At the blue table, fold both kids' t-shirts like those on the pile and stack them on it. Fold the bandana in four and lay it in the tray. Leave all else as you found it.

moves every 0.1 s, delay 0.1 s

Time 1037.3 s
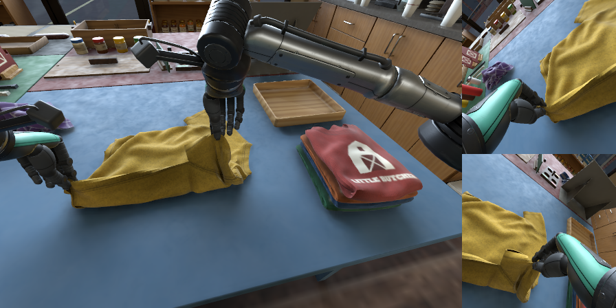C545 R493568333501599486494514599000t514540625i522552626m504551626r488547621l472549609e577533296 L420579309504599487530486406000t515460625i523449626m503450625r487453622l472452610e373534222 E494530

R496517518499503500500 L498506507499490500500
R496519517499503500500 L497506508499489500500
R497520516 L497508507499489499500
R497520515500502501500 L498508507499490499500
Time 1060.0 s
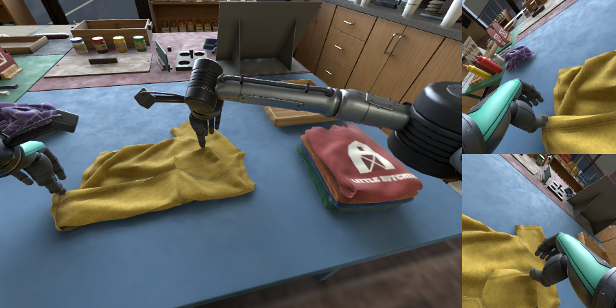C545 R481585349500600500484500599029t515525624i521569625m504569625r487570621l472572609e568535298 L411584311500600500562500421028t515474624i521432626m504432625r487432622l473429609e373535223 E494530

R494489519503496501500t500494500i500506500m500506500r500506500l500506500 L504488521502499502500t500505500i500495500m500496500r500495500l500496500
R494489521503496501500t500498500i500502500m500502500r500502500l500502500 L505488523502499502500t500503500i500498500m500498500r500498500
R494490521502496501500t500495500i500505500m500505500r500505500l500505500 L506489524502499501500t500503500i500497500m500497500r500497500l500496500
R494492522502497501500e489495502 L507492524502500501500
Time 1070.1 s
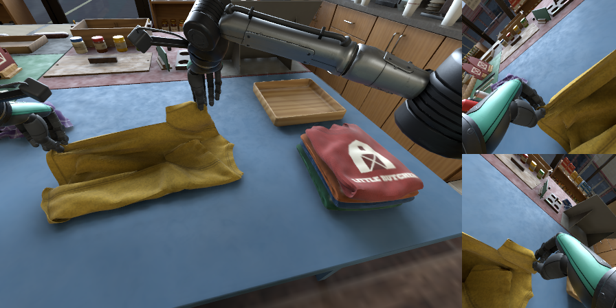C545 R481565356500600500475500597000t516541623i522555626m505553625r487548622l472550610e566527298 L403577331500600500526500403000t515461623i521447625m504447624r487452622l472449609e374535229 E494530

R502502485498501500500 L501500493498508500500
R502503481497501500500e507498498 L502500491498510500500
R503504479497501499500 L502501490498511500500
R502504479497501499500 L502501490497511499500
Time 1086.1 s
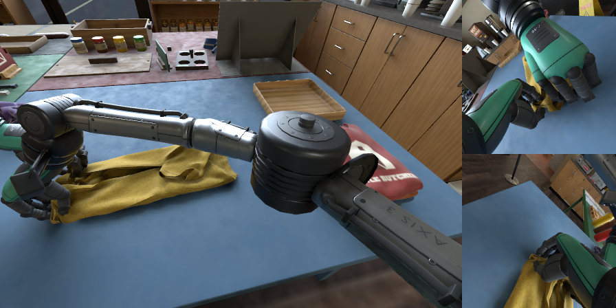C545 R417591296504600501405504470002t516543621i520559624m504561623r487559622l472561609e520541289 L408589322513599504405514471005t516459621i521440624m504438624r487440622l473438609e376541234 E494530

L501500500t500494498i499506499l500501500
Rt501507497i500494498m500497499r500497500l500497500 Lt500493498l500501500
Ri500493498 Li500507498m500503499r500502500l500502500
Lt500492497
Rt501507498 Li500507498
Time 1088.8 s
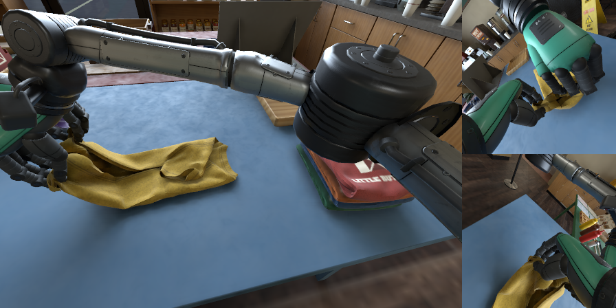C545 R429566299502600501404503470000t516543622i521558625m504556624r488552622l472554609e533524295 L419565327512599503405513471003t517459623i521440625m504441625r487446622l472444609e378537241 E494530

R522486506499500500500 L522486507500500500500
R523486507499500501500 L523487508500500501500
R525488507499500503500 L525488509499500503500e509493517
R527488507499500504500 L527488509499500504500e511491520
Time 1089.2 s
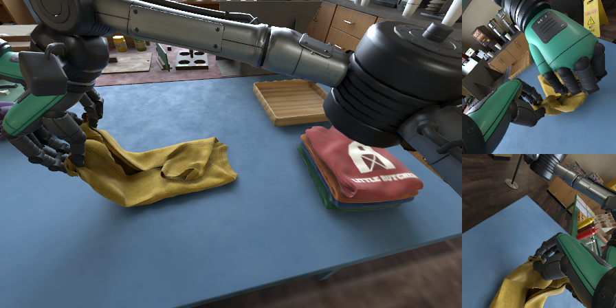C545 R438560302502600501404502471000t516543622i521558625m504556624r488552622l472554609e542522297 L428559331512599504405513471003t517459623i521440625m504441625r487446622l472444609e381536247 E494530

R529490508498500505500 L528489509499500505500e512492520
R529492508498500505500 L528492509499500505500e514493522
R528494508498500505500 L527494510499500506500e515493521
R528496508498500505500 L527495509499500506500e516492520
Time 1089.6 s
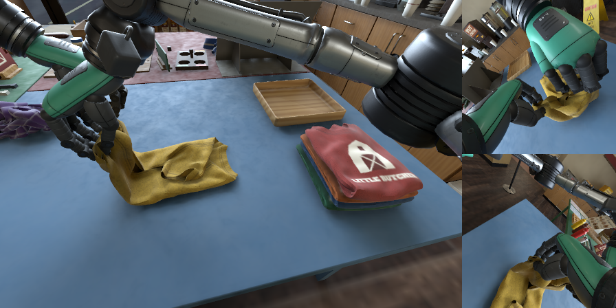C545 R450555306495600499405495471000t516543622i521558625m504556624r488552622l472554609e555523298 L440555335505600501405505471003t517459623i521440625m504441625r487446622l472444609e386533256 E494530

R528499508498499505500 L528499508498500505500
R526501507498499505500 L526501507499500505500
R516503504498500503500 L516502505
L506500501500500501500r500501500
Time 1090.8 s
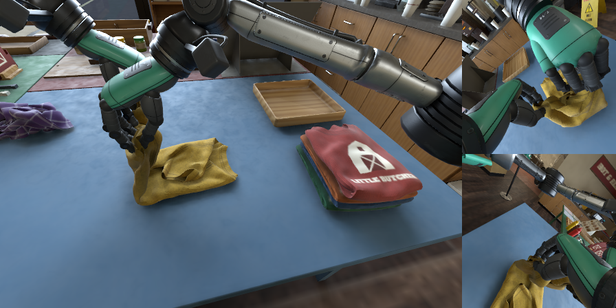C545 R462555309486599495406485471000t516543622i521558625m504556624r488552622l472554609e570529298 L452554339496600499405496470003t517459623i521441625m504441625r487447622l472444609e394530265 E494530

R517505505499500504500 L516505507499500504500
R525508507498500506500 L524508510498500506500l500501500
R529510508498500507500 L529510511498500508500
R529512508498500507500 L530512510498500508500
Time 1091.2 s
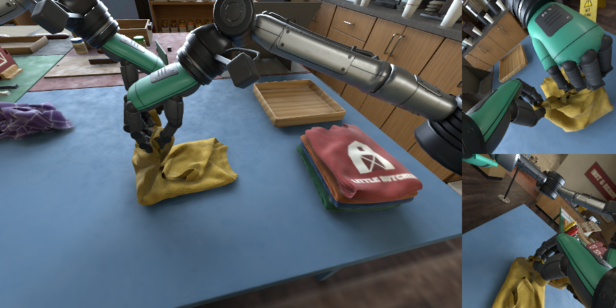C545 R471559312478597494407477471000t516543622i521558625m504556624r488552622l472554609e580536295 L461558343487599496405486471003t517459623i521441625m504442625r487447622l472444609e402529272 E494530

R528513508497500507500 L527512510498500508500e527494517
R524515507498499506500 L523514509498500507500e525495515
R522517506498499505500 L522516508499500506500e523498512
R520520505498500505500 L521520507499500506500
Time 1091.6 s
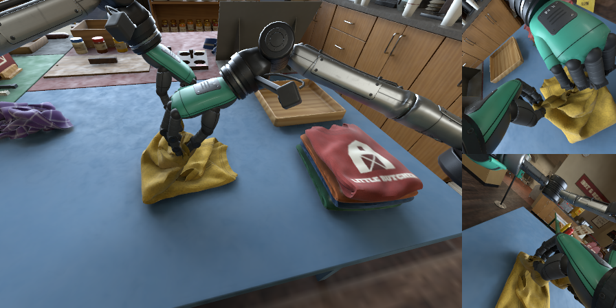C545 R481564315470595491410468472000t516543622i521558625m504556624r488552622l472554609e588542291 L470563346478597492407476471003t517459623i521441625m504442624r487447622l472445609e411527277 E494530

R520520505498500505500 L520520507499500505500
R519522504498500505500 L518522505499500505500
R516520505499500505500 L516519505499500504500
R512516504499500503500 L512516504499500503500
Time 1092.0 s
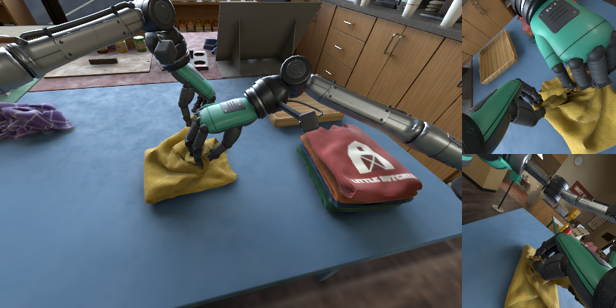C545 R489573317462592488412460473000t516543622i521558625m504556624r488552622l472554609e594549286 L478572349470595491409469472003t517460623i521441625m504442624r487447622l472445609e420529282 E494530

R508512502499500502500 L508512503500500502500
R504506500 L504506501
Lt500488495
R500499500
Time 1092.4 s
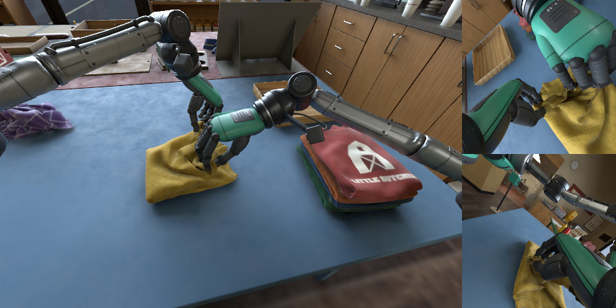C545 R492577318459591487413458473000t516543622i521558625m504556624r488552622l472554609e597553283 L481576350468594490410466472003t517460623i521441625m504442624r487447622l472445609e425531284 E494530

hold
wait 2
R502503500 L502503500
R504507501 L504507501
R506509502 L505510502
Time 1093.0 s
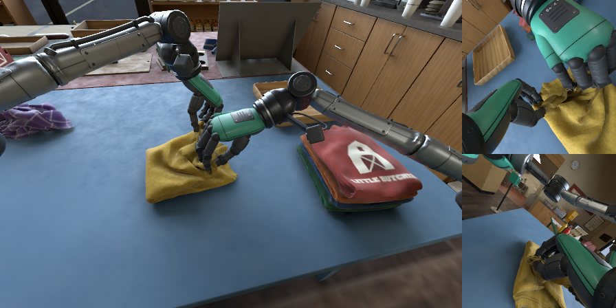C545 R492578318460591487413458473000t516543622i521558625m504556624r488552622l472554609e597553283 L481577351468594490410466472003t517460623i521441625m504442624r487447622l472445609e426531284 E494530

R506509502 L506509502
R506507501t501506498i499493498m500499500r500502500l500502500e504499498 L506506501t500492497i499507498m500503499r500499500l500498500
R506504501t500497501i500499500m500503501r500506500l500506500 L506503501t499502500i500501499m500499500r500494500l500494500
R506501502501500499500t499488502i500505500m500507501r500508500l500511500 L506502501t499510501i500495500m500494501r500489500l500492500
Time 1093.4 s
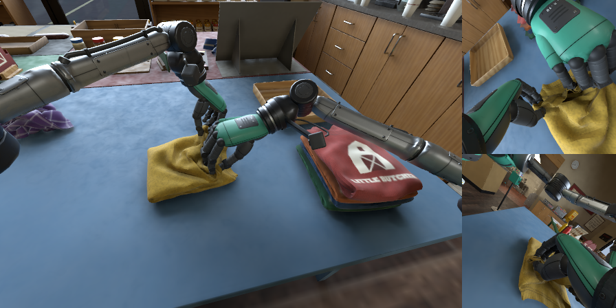C545 R494581319460591487413458473000t516543622i521558625m504556624r488553622l472554609e598553282 L483580351468594490410466472003t517460623i521441625m504442624r487446622l472444609e428532285 E494530

R506501501500500498500t499490502i500503500m500504501l500506500 L506501501t499508501i500497500m500497501r500493500l500493500
R507500502500500498500t500487501i500508500m500507500r500509500l500508500 L508500502t499513501i500491501m500492501r500491500l500492500
R509499502501500498500t500496501i500502500m500502500r500504500l500502500 L510499503t499505500i500497500m500497500r500497500l500496500
R511498503501500497500t500493500i500507500m500507500r500508500l500507500 L511498503500500499500t500507500i500493500m500493500r500493500l500492500
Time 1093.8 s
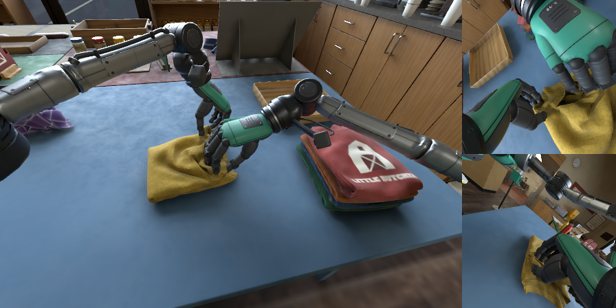C545 R497581320462592488412460473018t515530624i521563625m504563625r488563621l472565609e600552281 L487581352468594490410466472021t515472624i521435625m504435626r487435621l472434609e432533286 E494530

R512497503501500497500t500498500i500502500m500502500r500502500l501503500 L511497503501500498500t500501500i500499500m500498500r500498500l500497500
R509496503501500497500t500493500i500507500m500507500r500507500l501507500 L509496503501500497500t500506500i500494500m500494500r500493500l500493500
R506494503501500496500t500498500i500501500m500502500r500501500l500502500 L506495504501500496500t500502500i500498500m500498500r500497500l500497500
R502491503501500494500t500494500i500506500m500507500r500507500l500507500 L501492504501500496500t500506500i500494500m500494500r500494500l500494500e499495500
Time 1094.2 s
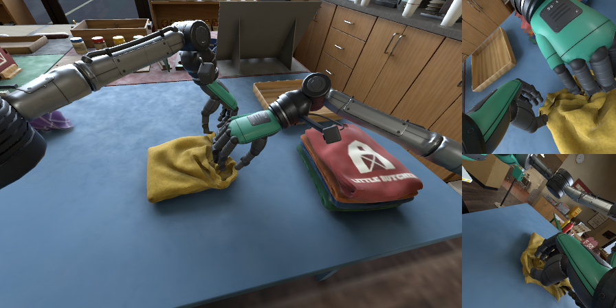C545 R502581321465593489411463473026t515526624i521567625m504567625r488568622l473570609e601551281 L491580354470595491409469472029t515475624i521431625m504431626r487431622l472429609e435533286 E494530

R499488502502500493500t500498500i500502500m500502500r500502500l500502500 L497488504502500495500t500502500i500498500m500498500r500498500l500498500
R497484501503500492500t500493500i500507500m500507500r500507500l500507500 L493483504502500494500t500506500i500495500m500495500r500495500l500495500
R496481501503500491500t500498500i500502500m500501500r500502500l500501500 L492481504502500493500t500502500i500498500m500498500r500498500l501498500
R497481501503500490500t500494500i500506500m500506500r500506500l500506500 L491480504502500492500t500505500i500495500m500495500r500495500l501495500
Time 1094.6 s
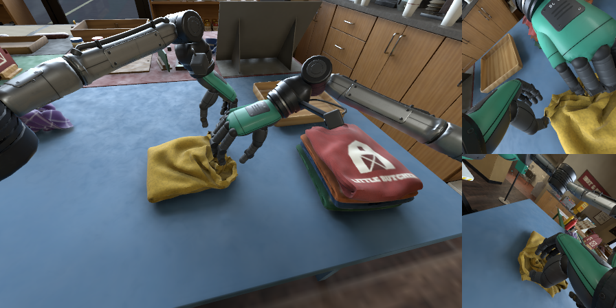C545 R502576322474596492408473472036t515521624i521572625m504573625r488573622l473575609e599547283 L490575355477597493407476471038t515480624i521427625m504426626r487426622l472424610e432531286 E494530

R497484502503500490500 L491482502502500492500
R498491501502500494500 L493489501
L497496500501500499500
hold
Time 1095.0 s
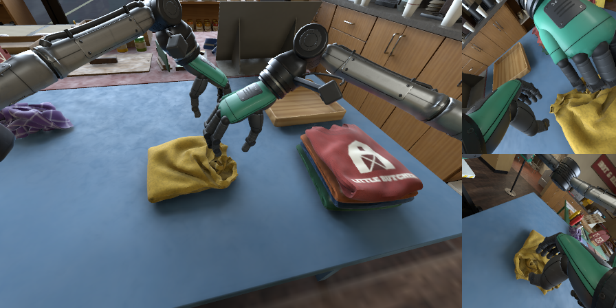C545 R501570323487599496405486471047t515516624i521578625m504578625r488579622l473581609e596541287 L487568357487599496405486471047t515484624i521422625m504422626r487421622l473419610e427531284 E494530

R500499500
Re501496500
R499499500500500499500t500498500i500502500m500501500r500501500l500501500 L499498499500500499500t500502500i500499500m500499500r500499500l500499500
R496497501501500496500 L492494497501500497500
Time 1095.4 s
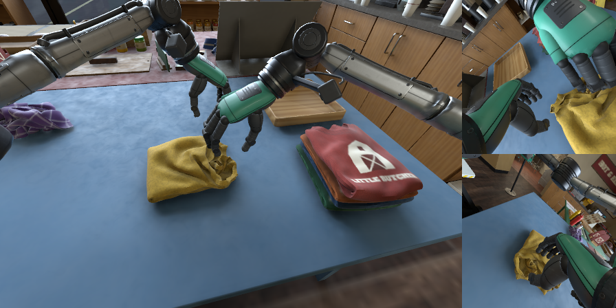C545 R501570323487599496405486471048t515516624i521578625m504579625r488579622l473581609e596541287 L487568357486599496405486471048t515484624i521422625m504421626r487421622l473419610e427531284 E494530

R492494501502500494500t500498500m500502500r500502500l500502500 L482489495502500494500t500502500i500498500m500498500r500498500l500498500
R487492501503500492500t500498500i500502500r500502500l500502500 L471486492502499493500t500502500i500498500
R483493501503500491500t500498500i500502500m500502500r500503500l500503500 L465485489502499493500t500502500i500497500m500498500r500498500l500498500e463501484
R479493501503500491500t500498500i500502500m500502500 L459486487502500492500t501502500m500498500r500498500l500498500e460502480
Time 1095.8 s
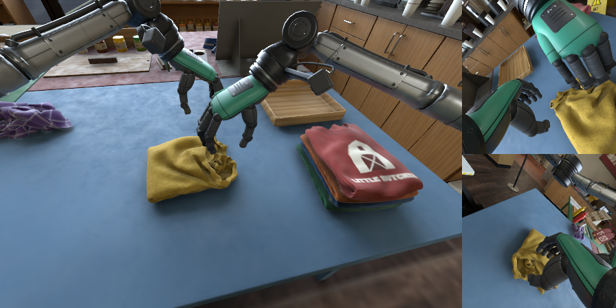C545 R499568324494600498405494470052t515514624i521580625m504580625r488581622l472583609e591537290 L481564355494600499405493470052t514486624i521420625m504420626r487419622l473417610e418532281 E494530

R477494501503500492500t500498500i500502500m500502500r500502500l500502500 L454486486502500492500t501502500i500498500m500498500r500498500e460505476
R475495500502500492500t501498500m500502500r500502500 L450488484501499492500t500502500i500498500m500498500r500498500l500498500e461507473
R475495500502500492500t501498500i500502500m501502500r500502500l500501500 L448488483501499492500t500502500m500498500r500498500e463506471
R474496500503500492500l500501500 L448490483502499493500e467506470
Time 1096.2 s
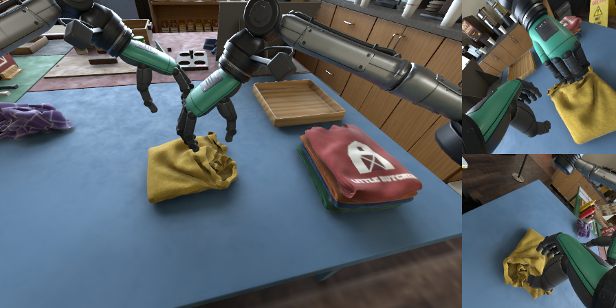C545 R490566325507600502405507470056t515511624i521583625m503582625r487583622l472586609e580532295 L462559349505600502405505469056t515489624i521417625m504417626r487417622l473415610e401534271 E494530

R474497500503500492500m500501500 L449490483502499493500i500499500l500499500e471505470
R475497500503500493500t500499500 L452490483502499493500t500501500e475503471
R478499499503500492500 L455492483501499493500
R479500499503500492500 L457492484501499493500
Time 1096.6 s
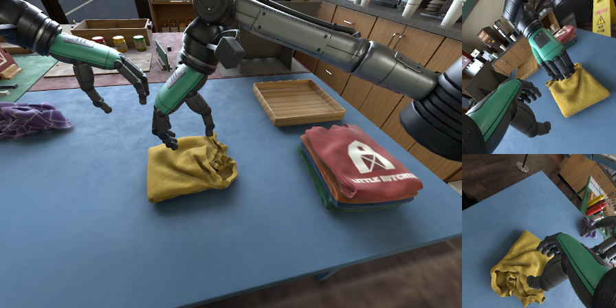C545 R479565325519598505406520471059t515510624i521584625m504584625r487584622l472587609e567527298 L441554342516599506407517468059t515490624i521416625m504416626r487416622l472413610e388536258 E494530

R479502499503500492500 L458493484502499492500
R478505499503500491500 L458494482502499492500
R477507499503500490500 L457494481502498492500
R477509499503500490500 L456493481503498492500e488498472
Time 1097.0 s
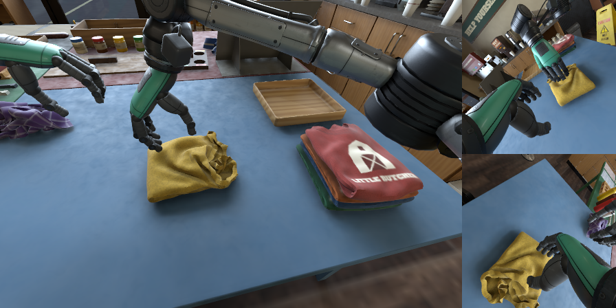C545 R471565324531594509410533472059t515510624i521584625m504584625r487584622l472587609e553524298 L423551334527596510410529468059t515490624i521416625m504416626r487416622l472413610e380537246 E494530

R477510499504500491500 L456494481503498492500e490497474
R478510499504500491500 L459494481502498492500e492497478
R480511499503500491500 L462496482502498493500
R482510499503500493500 L467496484502499494500
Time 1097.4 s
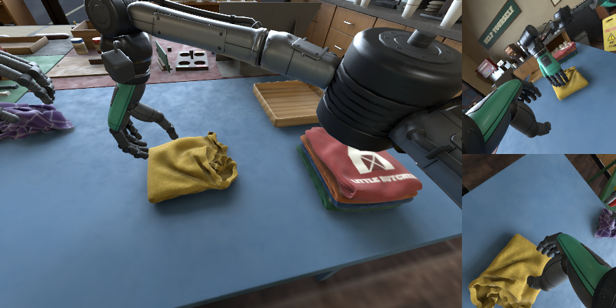C545 R461570324545588513416547474059t515510624i521584625m504584625r487584622l472587609e536523296 L405549326538591515415541466059t515490624i521416625m504416626r487416622l472413610e376537235 E494530

R484509499502500494500 L471497486502499495500
R488508499502500495500 L478497489501499496500
R491506499502499496500 L484498492501499497500
R496503500 L492499495
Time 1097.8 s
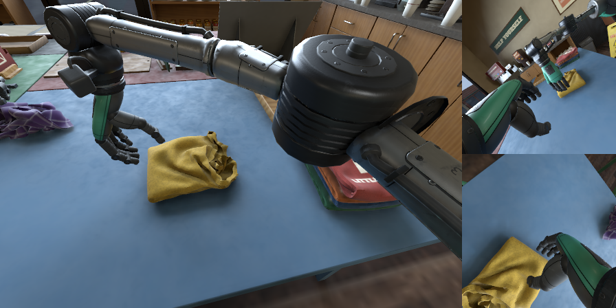C545 R455574324553583516421556476059t515510624i521584625m504584625r487584622l472587609e523524290 L393547320545587519420549466059t515490624i521416625m504416626r487416622l472413610e375536229 E494530

R499501500
hold
hold
R500499504499500503500t500501500l500499500 L510502496l500501500
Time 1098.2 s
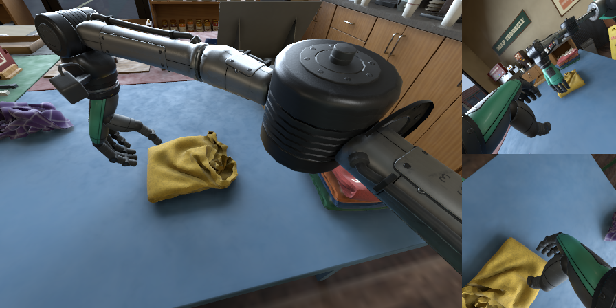C545 R454574324555582517422557475059t515510624i521584625m504584625r487584622l472587609e521524289 L391547319546587520420550466059t515490624i521416625m504416626r487416622l472413610e374536228 E494530

R499499508498500505500r500498500l500498500 L519505492499501501500t500498500i500501500r501501500l500502500
R499500512498500508500t500506500i500497500m500499500 L527508488499502502500m500501500l500500499
R498500514497500509500t500502500i500498500m500498500r500498500l500498500 L533510486499502502500t500497500i500503500m500502500r500502500l500501500
R498500515497500510500t500503500m500499500r500498500l500498500 L538512484499502502500t500495500l500501500
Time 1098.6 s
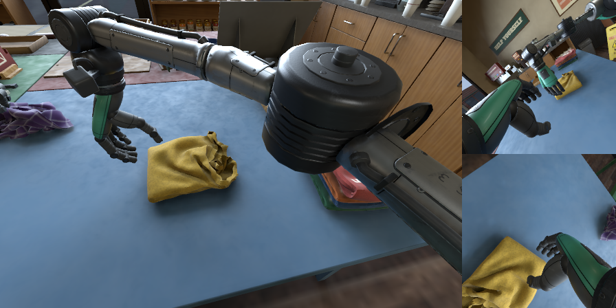C545 R453575328547587515417550474056t515512624i521583625m504584625r487583622l472585609e522525290 L400550315544588518419548467057t515489624i521417625m504416626r488416622l473414609e373535221 E494530

R498501515497500511500t500508500i500495500m500497500r500497500l500497500 L541513484499502503500t500498500m500502500r500502500l500503500
R499501515497500510500t499500500i500499500m501500500 L542514485499502503500t500496500i500502500r500502500
R499502514497500509500t500505500i500497500m500498500r500497500l500498500 L543515487499503503500t500492500i500505500m500503500r500502500l500502500
R499502510498500508500t500498500m500497500 L540515490499502503500t500498500i500501500m500501500
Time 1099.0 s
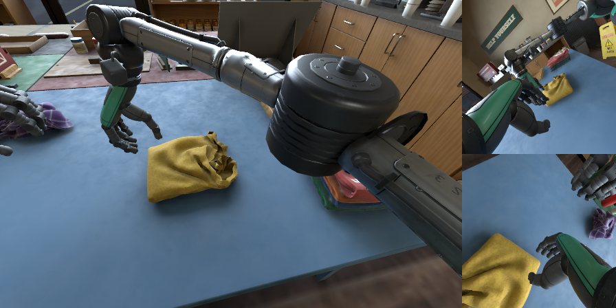C545 R452575333536593511412537472048t515517624i521579625m504581625r488580622l472582609e523527291 L415555310541590516416544468052t515486624i521419625m504418626r487418622l473417609e373533216 E494530

R499502508499500506500 L537515494499502502500t500494500i500504500m500503500r500502500l500502500
R500502504499500503500m500497500 L535516497499502502500t500504500i500499500m500501500l500501500
R500503502500500502500t500499500i500499500l500499500 L535517500499501503500t500503500i500501500m500502500r500502500l500501500
R500503501500500502500t500501500 L535518502499501503500i500499500
